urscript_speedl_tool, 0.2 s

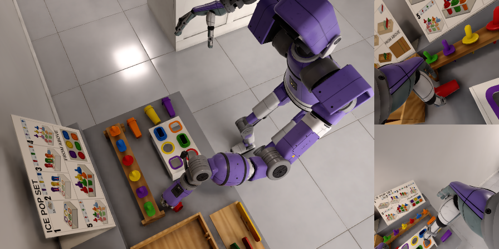R 49 779 703, -32 68 -66, -91 -2 41, 96, tips 15 -12 123, 21 106 124, 4 106 125, -13 107 122. L -16 1167 264, 0 100 0, 78 0 62, 40, tips 15 -9 124, 15 -85 125, 6 -43 74, -10 -40 66. Base. Camera 1234, 3 90 44, 100 -3 0

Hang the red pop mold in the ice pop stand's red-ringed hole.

speedl(in_tool([0.000, 0.000, 0.000, 0.00, 0.00, 0.00]), a=5) # right
rq_move(0) # right
set_thumb([0.000, 0.000, 0.000]) # right
set_index([0.000, 0.000, 0.000]) # right
set_middle([0.000, 0.000, 0.000]) # right
set_ring([0.000, 0.000, 0.000]) # right
speedl(in_tool([0.000, 0.000, 0.041, 0.00, 0.00, 0.00]), a=5) # left
rq_move(166) # left
set_thumb([0.000, -0.025, 0.000]) # left
set_index([0.000, 0.025, 0.000]) # left
set_middle([0.000, 0.000, 0.000]) # left
set_ring([0.000, 0.000, 0.000]) # left
set_base([0.000, 0.000, 0.00])
